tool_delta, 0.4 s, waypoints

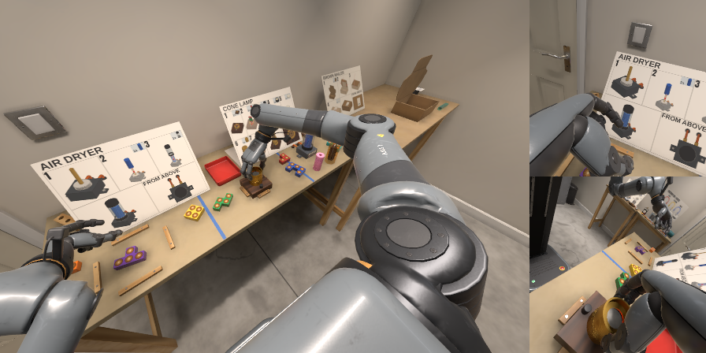R -40 508 534, 0 100 1, -72 0 -69, 51, tips 16 12 124, 27 79 125, 6 79 125, -13 40 64. L -415 424 228, 21 69 69, 95 1 -30, 29, tips 16 -15 123, 26 -77 125, 6 -44 74, -13 -40 66. Base. Head -33 45. Camera 594, 0 71 71, 100 0 0

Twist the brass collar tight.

R499499499500499588485t502527495i499485498m500484496r500500495 L500500500500500500499t500500500i500500500m500500500r500500500 B500500500 E501500
